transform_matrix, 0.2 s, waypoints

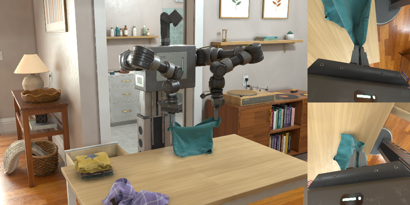R 364 -140 964, 0 0 -100, -87 -50 0, 5. L 369 158 963, 0 0 -100, -87 49 0, 3. Base. Camera 1830 -1005 1445, -87 45 -21, 46 89 -1
right matrix: 0.497 -0.868 0.003 0.364 -0.868 -0.497 0.003 -0.140 -0.001 -0.004 -1.000 0.964; gripper: 0.005
left matrix: -0.494 -0.870 -0.004 0.369 -0.870 0.494 -0.004 0.158 0.005 0.002 -1.000 0.963; gripper: 0.003
base: 0.000 0.000 0.000

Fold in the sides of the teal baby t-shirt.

right matrix: 0.460 -0.888 0.004 0.366 -0.888 -0.460 0.003 -0.143 -0.001 -0.004 -1.000 0.969; gripper: 0.007
left matrix: -0.455 -0.890 -0.003 0.371 -0.890 0.455 -0.004 0.160 0.005 0.001 -1.000 0.969; gripper: 0.001
